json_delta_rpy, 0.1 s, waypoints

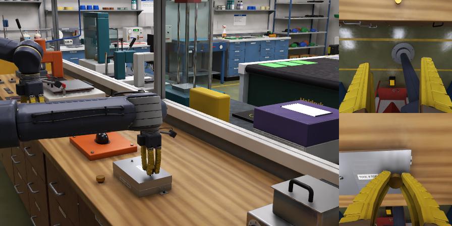R 641 -446 80, 0 0 -100, -70 -72 0, 22. L 438 -89 278, 0 0 -100, -48 -88 0, 110. Camera -611 -1056 682, 89 38 -26, 39 -92 1

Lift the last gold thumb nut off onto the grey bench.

{"right": {"position": {"x": 0.5, "y": 0.9, "z": 4.0}, "rotation": {"roll": 0.0, "pitch": -0.1, "yaw": -0.7}, "grip": 0.02}, "left": {"position": {"x": 0.0, "y": 0.0, "z": 0.1}}}
